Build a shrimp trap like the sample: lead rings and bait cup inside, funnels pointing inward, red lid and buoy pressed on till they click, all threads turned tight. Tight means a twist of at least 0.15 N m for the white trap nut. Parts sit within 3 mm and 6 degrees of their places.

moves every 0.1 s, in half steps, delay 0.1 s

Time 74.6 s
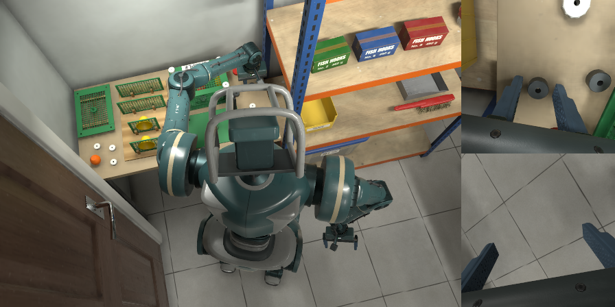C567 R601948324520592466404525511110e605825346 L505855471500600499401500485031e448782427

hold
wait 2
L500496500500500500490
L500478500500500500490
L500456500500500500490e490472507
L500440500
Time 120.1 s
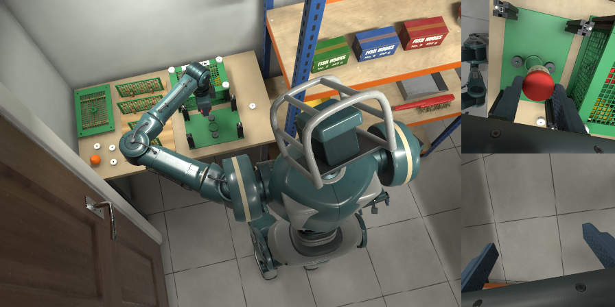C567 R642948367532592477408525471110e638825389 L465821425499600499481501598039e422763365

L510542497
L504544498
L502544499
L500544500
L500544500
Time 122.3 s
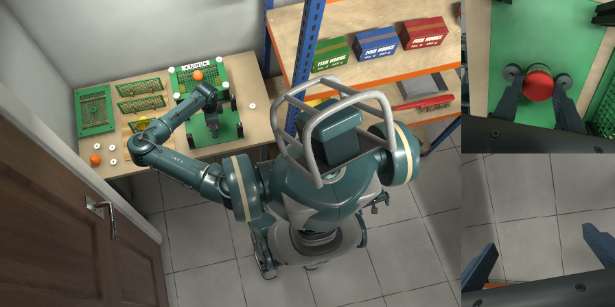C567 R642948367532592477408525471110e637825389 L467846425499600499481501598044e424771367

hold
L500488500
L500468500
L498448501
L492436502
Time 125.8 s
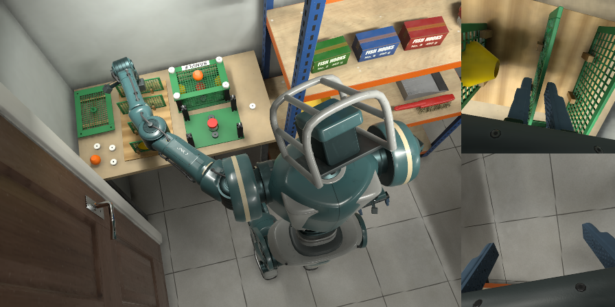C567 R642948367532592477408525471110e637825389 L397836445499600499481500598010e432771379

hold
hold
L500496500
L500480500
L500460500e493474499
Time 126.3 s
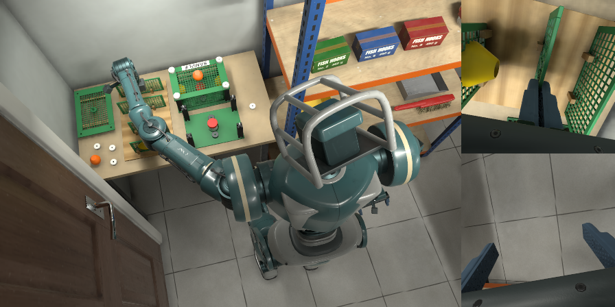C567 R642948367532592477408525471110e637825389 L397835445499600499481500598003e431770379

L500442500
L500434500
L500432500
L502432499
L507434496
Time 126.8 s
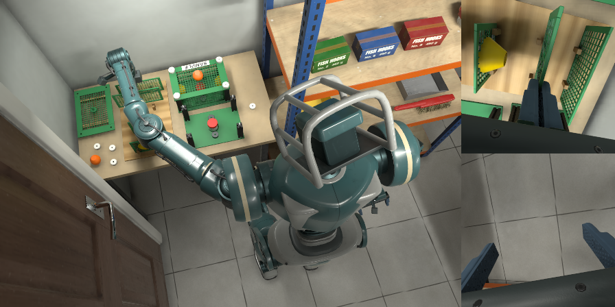C567 R642948367532592477408525471110e637825389 L397819445499600500481500598003e430761377

L516438492
L540448481
L565462468e465480442
L586482458499498498500
L599498452
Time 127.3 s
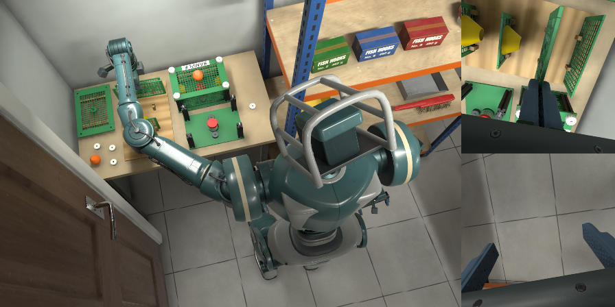C567 R642948367532592477408525471110e638825389 L407805440498600500481500598003e423756365

L604504449
L606506448
L607504450497498499500
L607504450
L605506451
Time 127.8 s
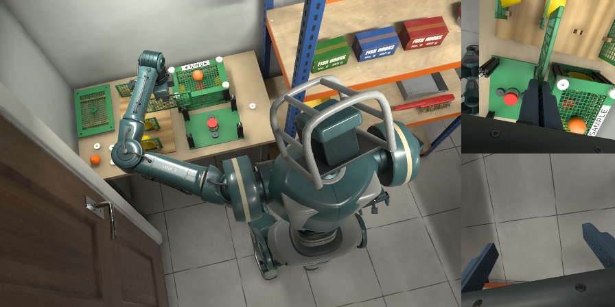C567 R642948367532592477408525471110e638825389 L435806427498600499480500598003e418758354

L605506451e497494490
L605504451
L603504452499498498500
L591508458
L571512467
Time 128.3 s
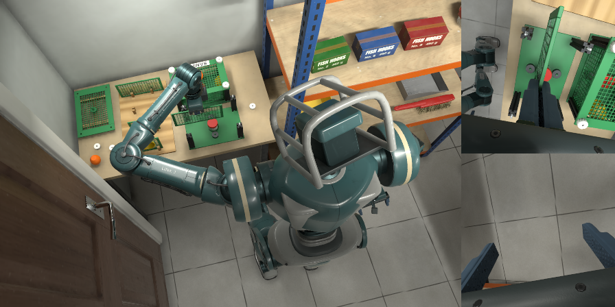C567 R642948367532592477408525471110e638825389 L462807414498600500479500598003e419757354

L544522481
L518528491
L504520498
hold
hold
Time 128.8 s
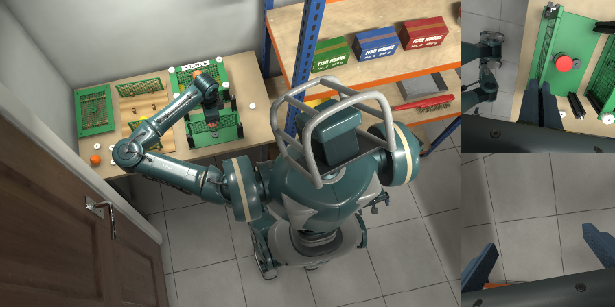C567 R642948367532592477408525471110e638825389 L470811410499600499479501598003e419759356

hold
L498506501
L498512501
L498514501
L500512500
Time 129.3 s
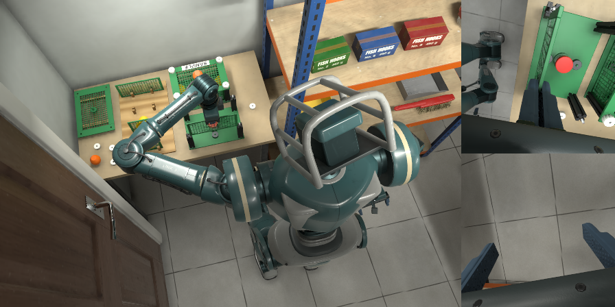C567 R642948367532592477408525471110e638825389 L470813410499600499479501598003e419759356

L500510500
L500510500
hold
L500502500
hold
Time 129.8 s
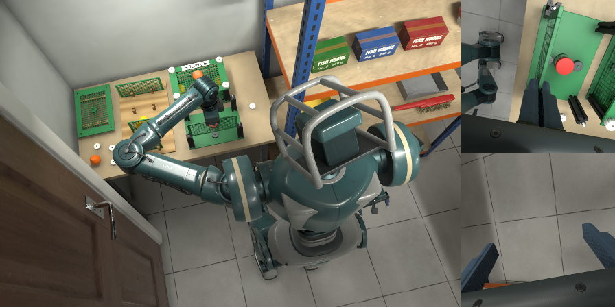C567 R642948367532592477408525471110e638825389 L470815410499600499479501598003e419760356

hold
L500520500
L500540500
L500552500
L500554500
L500554500
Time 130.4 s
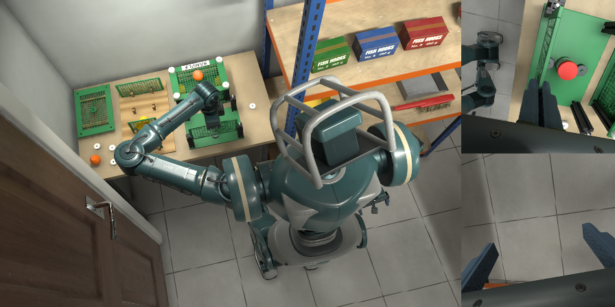C567 R642948367532592477408525471110e638825389 L470825410499600499479501598003e419764356

L500548500e502508504
L500536500
L500524500
L500520500
L499518503
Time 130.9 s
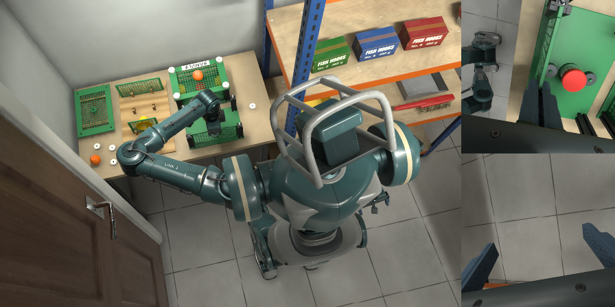C567 R641948367532592477408525471110e637825389 L470835410499600499479501598003e419766357

L500512500
hold
hold
hold
L500502500500500500513
hold
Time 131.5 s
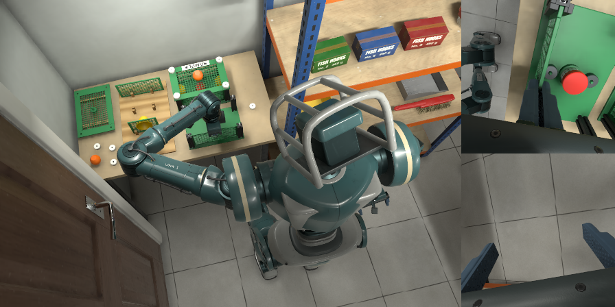C567 R642948367532592477408525471110e637825389 L470836410499600500479500598006e419767357

hold
hold
L500488500
L500470500
L486458498500500500508
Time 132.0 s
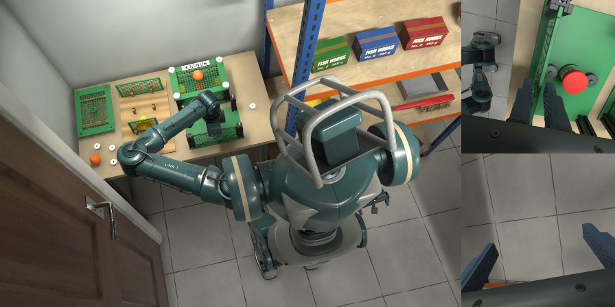C567 R642948367532592477408525471110e637825389 L470833410499600500479500598016e419766357

L462458494
L433464491
L409472487
L395476487500502500500
L390478485
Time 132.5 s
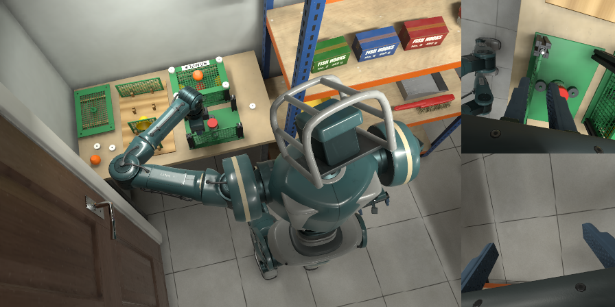C567 R642948367532592477408525471110e637825389 L451824408499600500479500598024e416763342

L392480484500502500500
L393480486
L393480486
L393478486500502500500
L395480485
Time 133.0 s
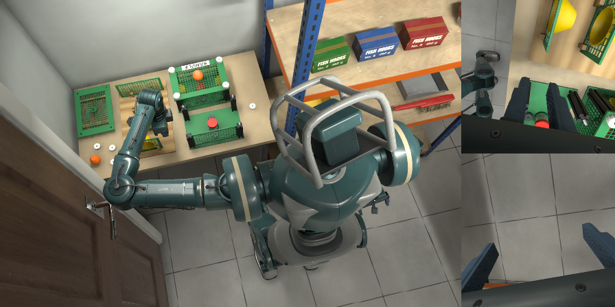C567 R642948367532592477408525471110e637825389 L422819404500600500481500598024e415762329

L402482486
L426496490
L460518495
L486526498
hold
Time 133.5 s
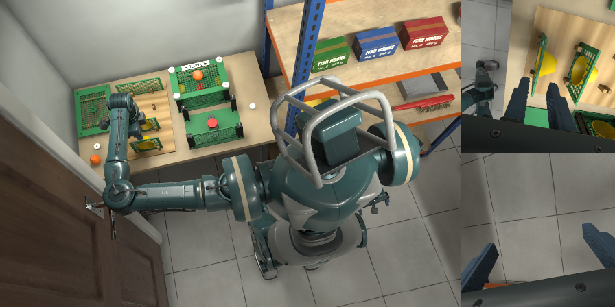C567 R642948367532592477408525471110e637825389 L405820401500600499481501598024e415762327

L500504500
hold
hold
L500518500
L500538500
L500550500
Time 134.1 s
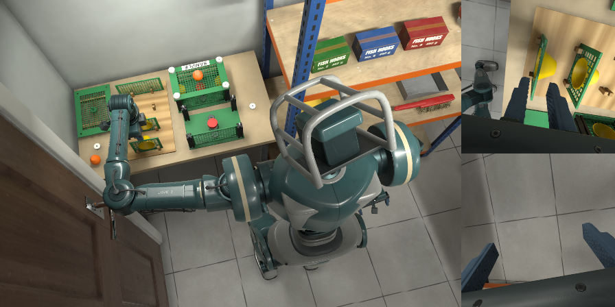C567 R642948367532592477408525471110e637825389 L405823401500600499481501598024e415763327

L499550503
L499542503
L500532500500500500476
L500516500
L500506500
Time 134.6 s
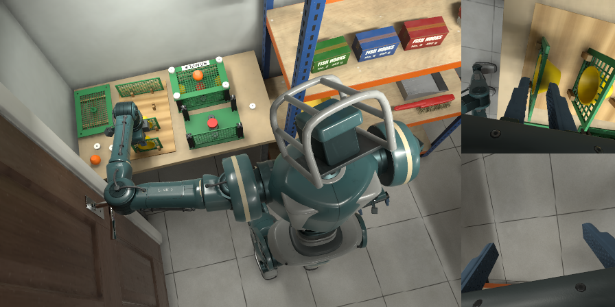C567 R642948367532592477408525471110e637825389 L405834401500600499481501598019e415764329

hold
hold
hold
L501496502
L501478502
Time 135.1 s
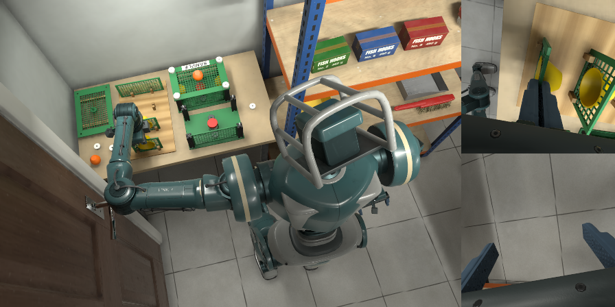C567 R642948367532592477408525471110e637825389 L405834401500600499481501598003e415764329

L500456500
L500442500
L503434501501504502500
Re500500500 L511432504500512500500e500484500
L520434508500522500500
